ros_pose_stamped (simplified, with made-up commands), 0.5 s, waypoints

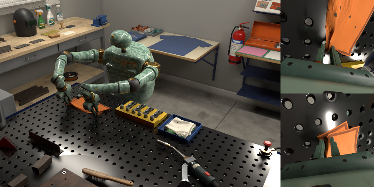R 584 -158 23, -34 -1 -94, -94 1 34, 18. L 587 92 24, -34 -1 -94, -94 0 34, 18. Base. Camera 1786 1235 1026, -74 -49 -47, -56 83 1
right_pose: {position: {x: 0.5836, y: -0.1585, z: 0.0226}, orientation: {x: 0.693, y: -0.700, z: -0.119, w: 0.125}}
right_gripper: {position: 0.0184}
left_pose: {position: {x: 0.5867, y: 0.0921, z: 0.0237}, orientation: {x: 0.696, y: -0.698, z: -0.118, w: 0.124}}
left_gripper: {position: 0.0180}
base: {forward: 0.0000, left: 0.0000, turn_left: 0.000}

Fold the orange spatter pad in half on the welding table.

right_pose: {position: {x: 0.5929, y: -0.1585, z: 0.0296}, orientation: {x: 0.695, y: -0.699, z: -0.118, w: 0.124}}
left_pose: {position: {x: 0.5992, y: 0.0920, z: 0.0388}, orientation: {x: 0.695, y: -0.700, z: -0.113, w: 0.118}}
base: {forward: -0.0001, left: -0.0003, turn_left: 0.000}
